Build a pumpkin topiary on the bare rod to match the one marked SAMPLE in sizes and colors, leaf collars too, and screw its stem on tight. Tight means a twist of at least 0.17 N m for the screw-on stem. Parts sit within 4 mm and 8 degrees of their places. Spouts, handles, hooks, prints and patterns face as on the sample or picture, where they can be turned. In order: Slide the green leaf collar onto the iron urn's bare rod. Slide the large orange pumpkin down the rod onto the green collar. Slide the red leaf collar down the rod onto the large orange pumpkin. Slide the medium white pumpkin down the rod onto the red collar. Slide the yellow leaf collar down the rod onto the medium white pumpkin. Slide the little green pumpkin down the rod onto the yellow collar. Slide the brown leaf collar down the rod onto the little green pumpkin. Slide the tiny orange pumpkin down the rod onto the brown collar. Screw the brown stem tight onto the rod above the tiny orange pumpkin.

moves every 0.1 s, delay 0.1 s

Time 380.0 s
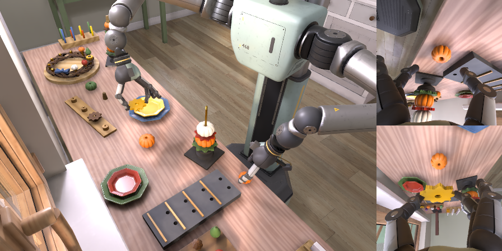C543 R452660452526587459584500554059t500458645i523579645m500535647r477583643e455587555 L549694400462591519455500411086t500553645i523397629m500450647r477398629e648613378

R544469487
R545470486
R546473486500500500500e505484485
R547477486e505485483
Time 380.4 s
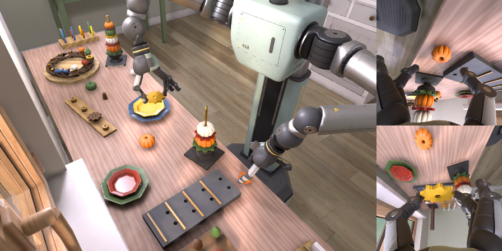C543 R471647446526587459584500554059t500458645i523578645m500535647r477583643e456582552 L549695400462591519455500411086t500553645i523397629m500450647r477398629e648613378

R549480485e505487480
R550485485e505489477
R551490485e506490474
R548496486e506492473
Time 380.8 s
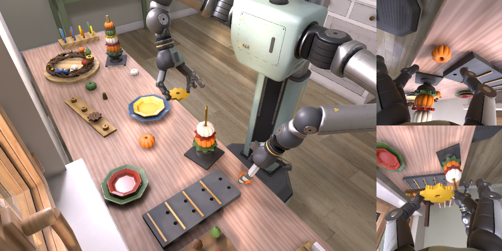C543 R493640439526588459584500554059t500458645i523578645m500535647r477583643e459576544 L549695400462591519455500411086t500553645i523397629m500450647r477398629e648613378

R544500487
R536502490
R526503493
R517503496
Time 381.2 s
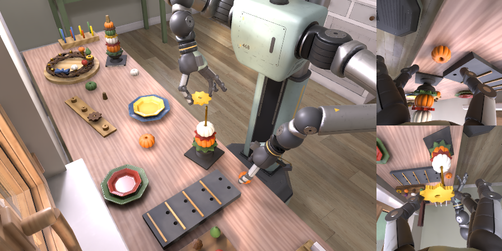C543 R510640433526588460584499554059t500458645i523578645m500535647r477583643e461573533 L549695400462591519455500411086t500553645i523397629m500450647r477398629e648612378

R510501498
R505500500
hold
hold
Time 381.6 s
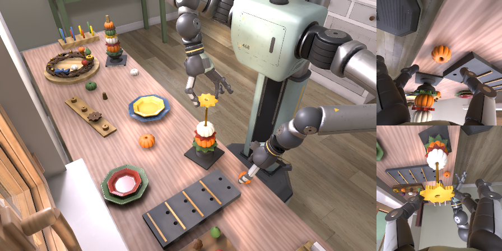C543 R514641432527587460584499554059t500458645i523578645m500535647r477583643e462573529 L549695400462591519455500411086t500553645i523397629m500450647r477398629e648612378

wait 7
R500499502
hold
hold
R500505501
R500510501
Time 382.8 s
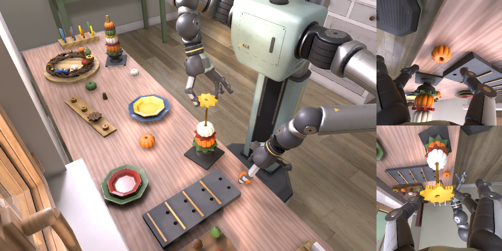C543 R514641432527587460584499554059t500458645i523578645m500535647r477583643e462573529 L549695400462591519455500411086t500553645i523397629m500450647r477398629e648612378

R500511501
R500509501
R501509501
R501510501
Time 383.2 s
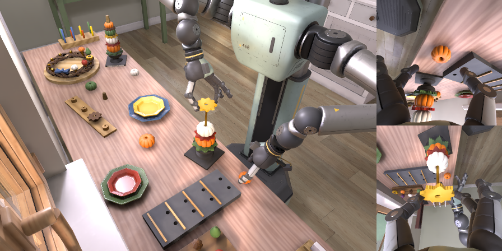C543 R514646431527587460584499554059t500458645i523578645m500535647r477583643e461575528 L549695400462591519455500411086t500553645i523397629m500450647r477398629e648612378

R500516502
R500524502
R500531502e496514494
R500533502
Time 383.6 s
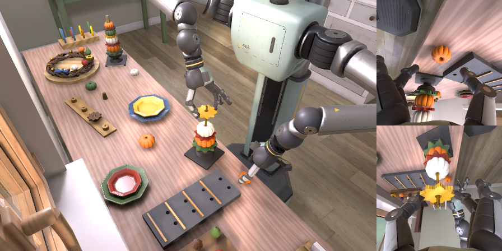C543 R514655431527587460584499554059t500458645i523578645m500535647r477583643e460579527 L549695400462591519455500411086t500553645i523397629m500450647r477398629e648612378

R500529502
R500522502
R500513502
R500507502
